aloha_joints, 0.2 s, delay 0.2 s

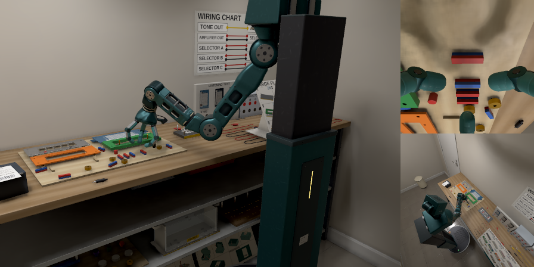R joints -45 26 102 -25 -102 -112, 429 339 53, -1 34 -94, -89 43 17, 52, tips 0 -34 139, 30 17 139, -29 17 139. Torso joints 665. Base. Camera -773 889 503, 78 -56 -29, -58 -82 2
[-0.788, 0.458, 1.774, -0.431, -1.778, -1.962, 0.35, 0.000, -0.034, 0.139, 0.030, 0.017, 0.139, -0.029, 0.017, 0.139, 0.665, 0.000, 0.000, 0.000]

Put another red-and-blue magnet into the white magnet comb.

[-0.787, 0.424, 1.728, -0.424, -1.705, -1.928, 0.35, 0.000, -0.034, 0.139, 0.030, 0.017, 0.139, -0.029, 0.017, 0.139, 0.665, 0.000, 0.000, 0.000]
